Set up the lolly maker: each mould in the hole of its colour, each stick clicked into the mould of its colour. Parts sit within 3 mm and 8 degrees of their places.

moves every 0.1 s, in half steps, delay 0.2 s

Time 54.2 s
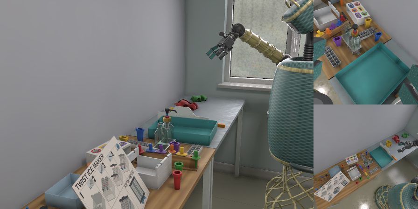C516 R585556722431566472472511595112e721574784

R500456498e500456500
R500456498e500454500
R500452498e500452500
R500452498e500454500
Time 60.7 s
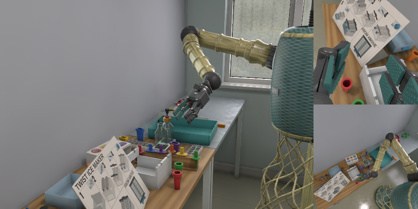C516 R527611572436556447437501577058e546533711

R497604478
R497602478500502502500
R497598478
R498586480
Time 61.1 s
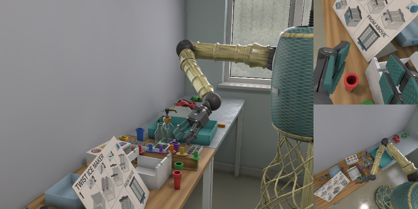C516 R526634568435555447437500577058e541553703

R498570486
R501550492
R501532494
R501514494
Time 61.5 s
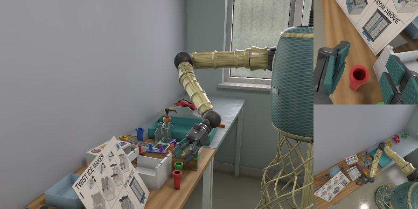C516 R526651564435555448437500578058e539565698

hold
R500500500
hold
hold
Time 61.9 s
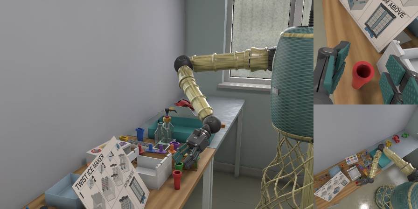C516 R526654563435555448437500578058e539567697

hold
hold
R502498498
hold
hold
